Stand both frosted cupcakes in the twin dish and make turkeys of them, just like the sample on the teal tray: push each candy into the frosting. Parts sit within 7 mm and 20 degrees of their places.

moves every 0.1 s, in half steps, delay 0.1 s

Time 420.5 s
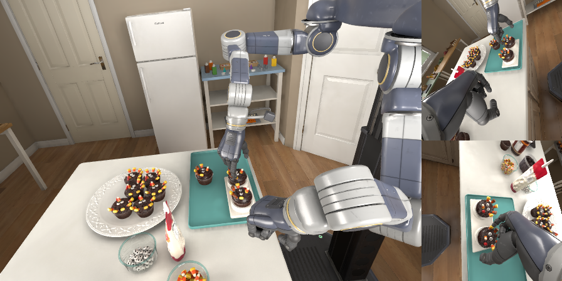C531 R511621402519594528447534422049t515503624i515591625m506544574r490541566l478539560e517540483 L521610324500600500562500422009t518470606i518435608m507457574r490460566l478461559e585606330

hold
hold
Ri500499500
hold
hold
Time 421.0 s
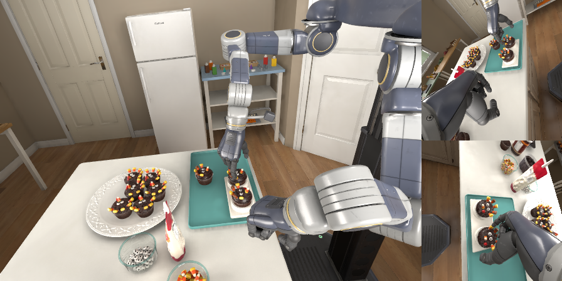C531 R511621402519594528447534422049t515503624i515590626m506544574r490541566l478539560e517540483 L521610324500600500562500422009t518470606i518435608m507457574r490460566l478461559e585606330

hold
hold
hold
R504500503
R505502504
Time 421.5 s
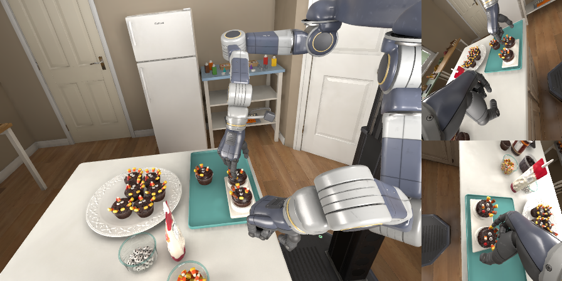C531 R511621402519594528447534422049t515503624i515590626m506544574r490541566l478539560e517540484 L521610324500600500562500422009t518470606i518435608m507457574r490460566l478461559e585606330

hold
R503502505
hold
hold
hold
